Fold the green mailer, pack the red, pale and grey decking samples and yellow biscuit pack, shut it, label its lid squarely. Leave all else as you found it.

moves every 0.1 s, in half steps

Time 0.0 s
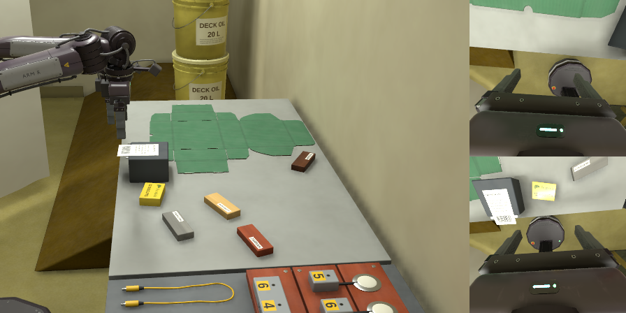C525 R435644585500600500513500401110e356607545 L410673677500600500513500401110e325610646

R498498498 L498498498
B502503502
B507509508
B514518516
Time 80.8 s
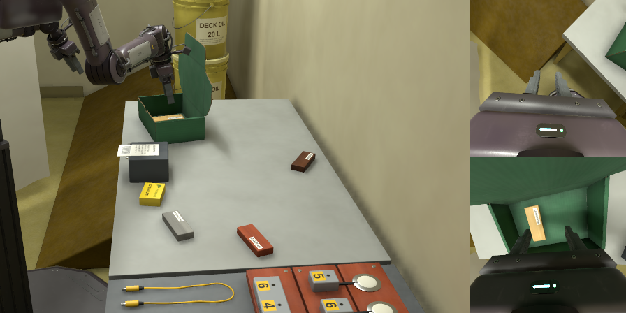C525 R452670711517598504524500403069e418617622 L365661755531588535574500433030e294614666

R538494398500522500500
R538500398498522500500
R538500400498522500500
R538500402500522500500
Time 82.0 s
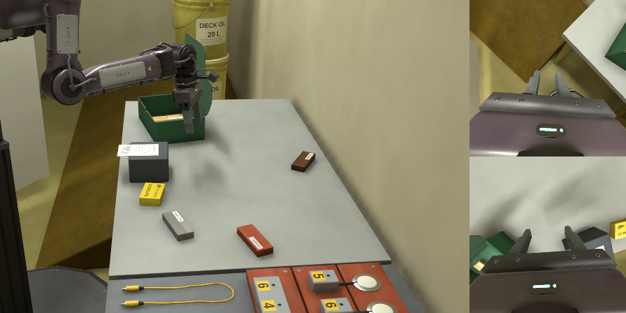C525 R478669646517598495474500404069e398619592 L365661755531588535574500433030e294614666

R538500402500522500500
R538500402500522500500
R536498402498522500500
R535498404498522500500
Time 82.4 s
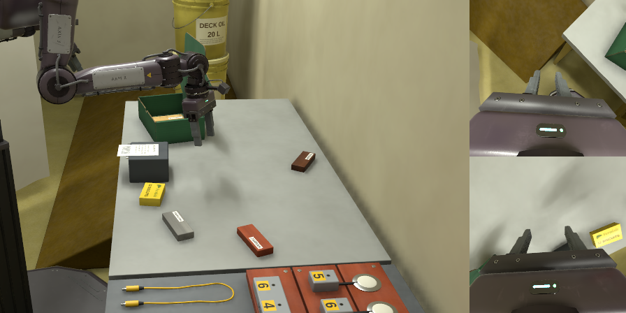C525 R486669624515599493458500409069e394619595 L365661755531588535574500433030e294614666

R538498402500522500500
R538498402500522498500
R536498402498522498500
R536498402498522500500
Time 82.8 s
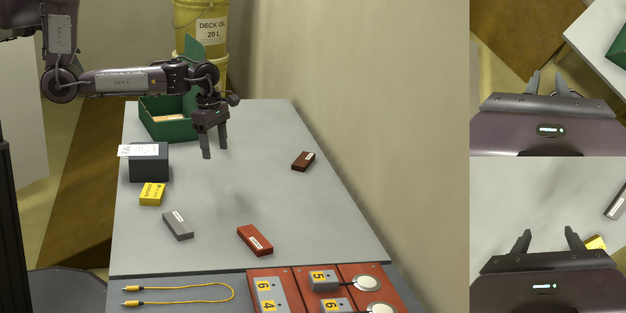C525 R494669603514599490443500418069e397620599 L365661755531588535574500433030e294614666

R536498402500522500500
R538498402500522500500
R536498402498522500500
R536498402498522498500
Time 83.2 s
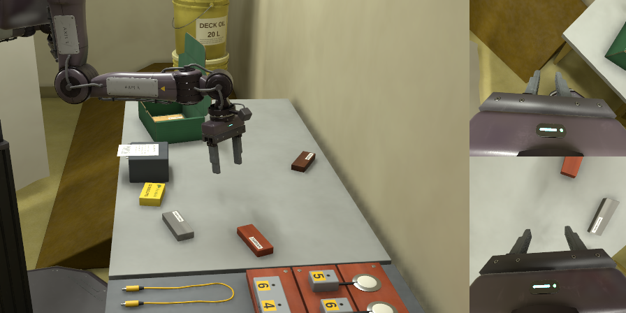C525 R502669581512599488430500429069e407620599 L366661755531588535574500433030e294614666

R536498402500522498500
R535498404500522500500
R535498404498522500500
R536498402498522500500e559476456
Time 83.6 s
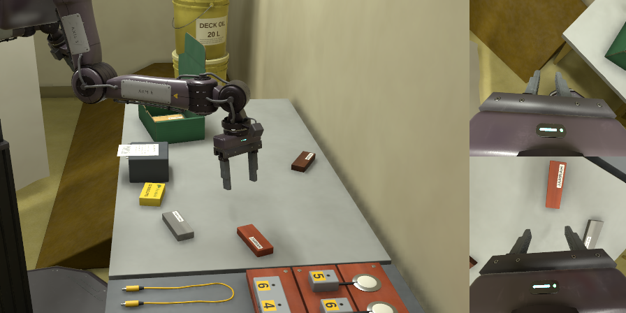C525 R511669559510599486419500441069e419617594 L366661755531588535574500433030e294614666

R533504404500522500500e559472454
R530526415500522498500e552470457
R523554433498520498500e545470464
R511578461
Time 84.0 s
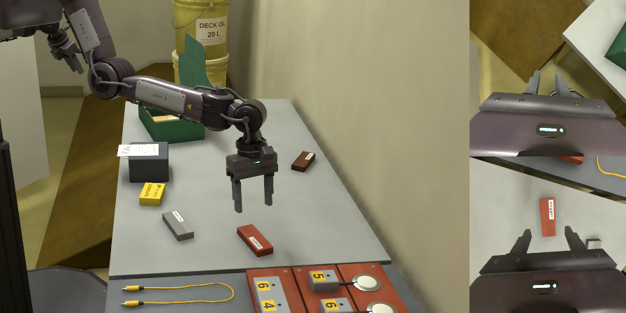C525 R518676541507599485410500456069e431610584 L366661754531588535574500433030e294614666

R502588486
R498558500
hold
hold
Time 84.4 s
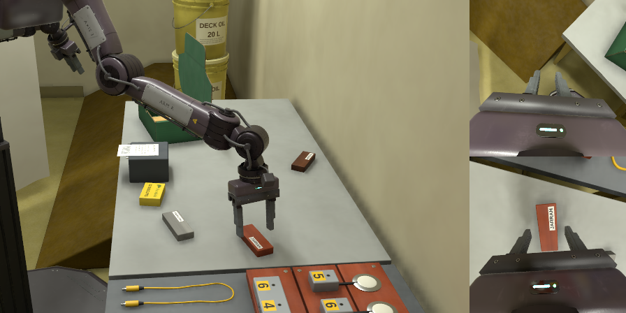C525 R519688539507598484410500456069e435608583 L366661755531588535574500433030e294614666

R494498499500500500500
hold
R498502500
R500514502
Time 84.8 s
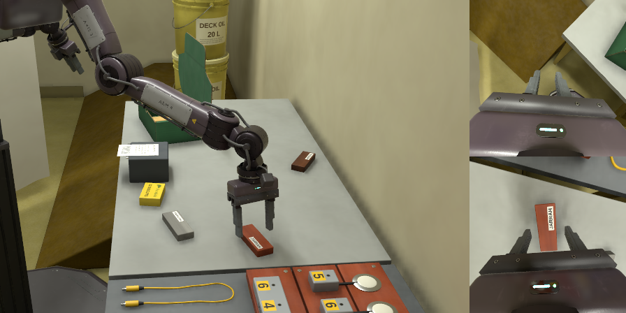C525 R518689539507599484410500456069e435608582 L366661755531588535574500433030e294614666

R500528502500500500460
R498530502500500500460
R498522502500500500460
hold
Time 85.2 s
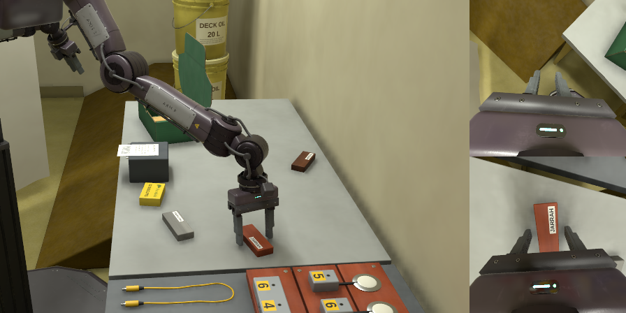C525 R519695539507599484410499456060e439606582 L366661755531588535574500433030e294614666

R498500500500500498460
R498498500500500498460
R496498499500500500490
R496498499500500500490
